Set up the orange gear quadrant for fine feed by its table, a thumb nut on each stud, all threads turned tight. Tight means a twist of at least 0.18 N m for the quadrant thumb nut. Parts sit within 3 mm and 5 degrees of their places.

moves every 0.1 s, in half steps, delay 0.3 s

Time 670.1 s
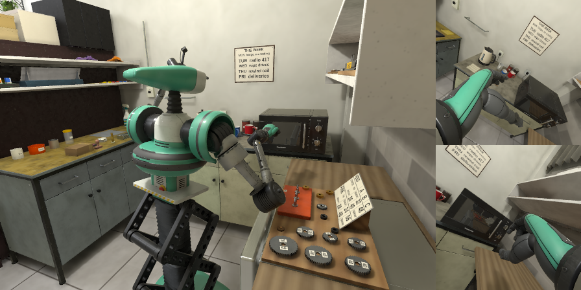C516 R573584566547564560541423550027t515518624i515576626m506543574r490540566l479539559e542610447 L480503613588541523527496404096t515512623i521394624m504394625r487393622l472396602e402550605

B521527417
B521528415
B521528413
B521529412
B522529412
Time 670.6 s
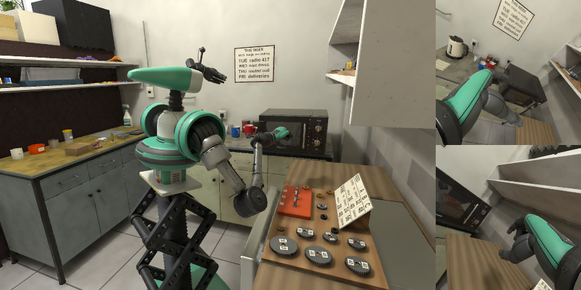C516 R586584545562564545553423537027t515518624i515576626m506543574r490540566l479539559e523610439 L510503616591541498499496400096t515512623i521394624m504394625r487393622l472396602e434550630

B522529412
B522528413
B521528414
B520528417
B519527419
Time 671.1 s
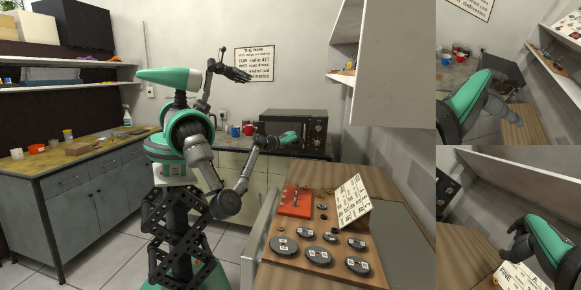C516 R593584517573564523562423518027t515518624i515576626m506543574r490540566l479539559e501610436 L544503609586541469468496405096t515512623i521394624m504394625r487393622l472396602e476550646

B519525422
B518524426
B517523430
B516522435
B515520440
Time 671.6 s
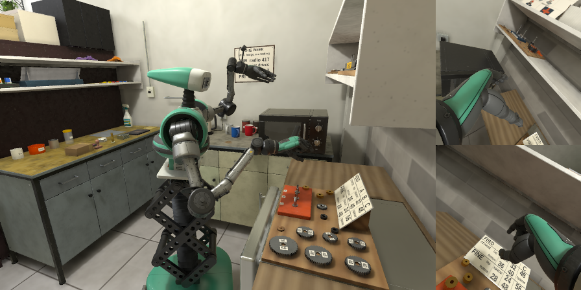C516 R591584488577564498564423497027t515518624i515576626m506543574r490540566l479539559e479610440 L575503591571541443439496421096t515512623i521394624m504394625r487393622l472396602e518550648

B513519445
B511517451
B510515457
B508512463
B507510470
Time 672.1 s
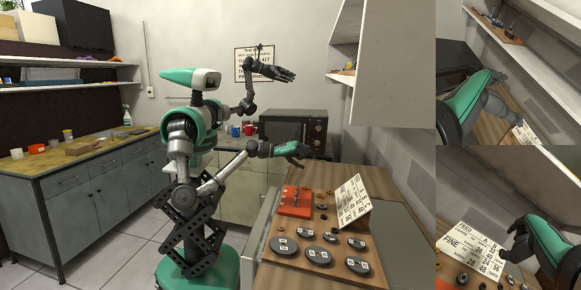C516 R585584468574564481562424482027t515518624i515576626m506543574r490540566l479539559e465610448 L592503572556542428422496437096t515512623i521394624m504394625r487393622l472396602e550550641

B505508477
B504505484
B502503491
hold
hold
